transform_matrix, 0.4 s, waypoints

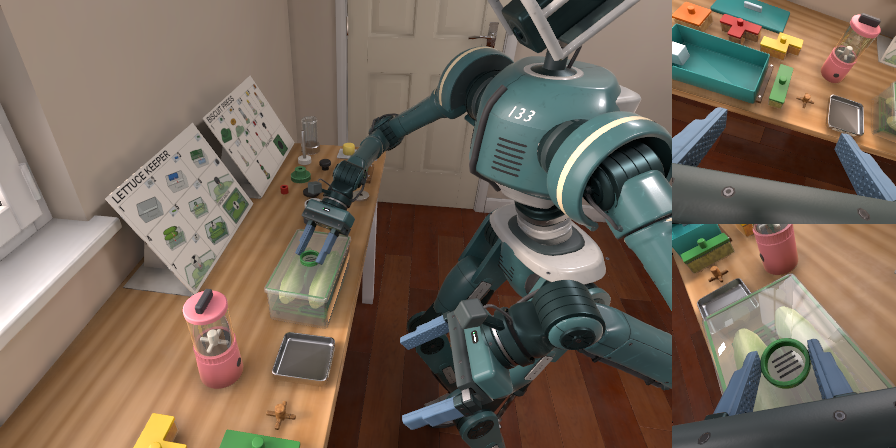R 486 -87 111, 58 53 -62, 67 -74 0, 47. L 436 377 252, 72 -27 -64, -33 -94 2, 110. Base. Camera 616 717 761, -19 -80 -57, -97 24 -2
right matrix: 0.462 0.669 0.583 0.486 0.413 -0.744 0.525 -0.087 0.785 -0.002 -0.620 0.111; gripper: 0.047
left matrix: 0.606 -0.334 0.722 0.436 -0.198 -0.942 -0.270 0.377 0.771 0.021 -0.637 0.252; gripper: 0.110
base: 0.000 0.000 0.000

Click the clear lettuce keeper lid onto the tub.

right matrix: 0.463 0.667 0.583 0.485 0.413 -0.745 0.524 -0.087 0.784 -0.002 -0.621 0.112; gripper: 0.066
left matrix: 0.606 -0.334 0.722 0.435 -0.198 -0.942 -0.270 0.377 0.771 0.021 -0.637 0.252
